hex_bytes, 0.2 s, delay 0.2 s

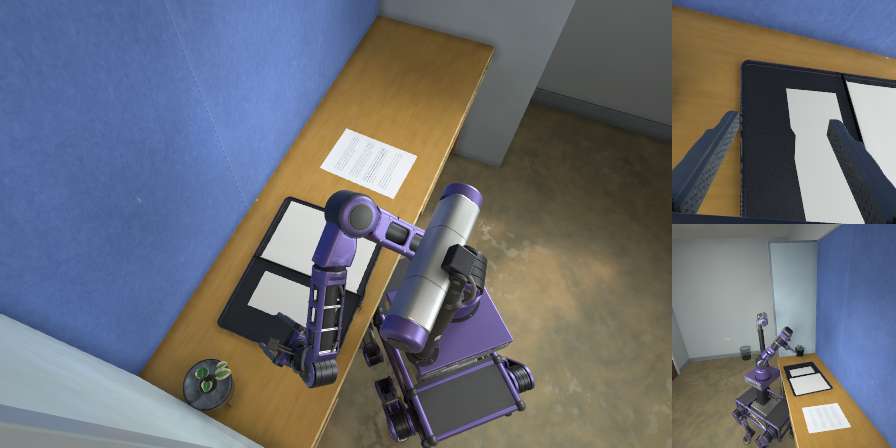R -217 1174 337, -56 62 54, 52 -25 82, 80. Camera 2100, -4 87 49, 100 4 0

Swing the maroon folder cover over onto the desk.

done
